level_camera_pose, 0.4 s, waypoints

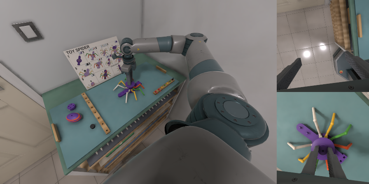R -60 493 523, 0 100 0, 31 0 95, 25. L -572 350 -8, 0 100 0, 78 0 63, 128. Base. Head -39 49. Camera 1384, 0 76 65, 100 0 0
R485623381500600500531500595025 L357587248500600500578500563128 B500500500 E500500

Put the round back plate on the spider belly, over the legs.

R485625380500600500531500595000 E501500
